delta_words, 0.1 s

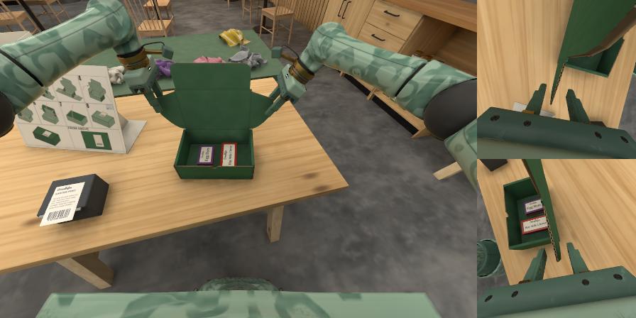R 98 347 465, -53 85 0, 2 1 100, 40. L -248 331 463, 11 99 1, 4 0 -100, 40. Base. Head 0 53. Camera 528, 0 80 60, 100 0 0

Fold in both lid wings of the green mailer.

R right 0 tipaway 0 L right 0 tipaway 0 B500500500 E499500
